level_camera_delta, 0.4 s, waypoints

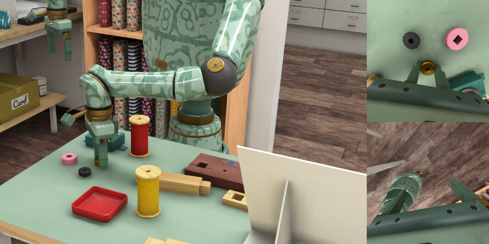R -408 493 1685, 0 100 0, -63 0 77, 110. L -194 619 1157, 0 100 0, -39 0 92, 34. Base. Camera 1432, 1 40 92, 100 -3 0

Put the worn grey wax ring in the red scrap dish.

R500500500 L500497500500500500512 B500500500
